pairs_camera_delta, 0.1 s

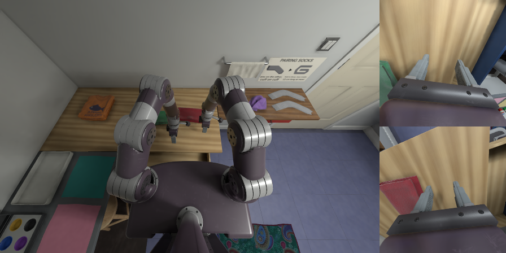R 106 7 893, 1 52 85, -14 85 -52, 51. L -103 73 870, -4 65 76, -6 76 -65, 66. Base. Head 0 60. Camera 1662, 0 -50 -87

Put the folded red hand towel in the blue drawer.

R: position x=+2 y=-15 z=+11 rotation rx=+0.4 ry=+0.1 rz=+0.2 | L: position x=+4 y=-32 z=+19 rotation rx=+1.9 ry=+0.9 rz=+0.6 grip=-3 | base forward=+0 left=+0 turn_left=+0.0
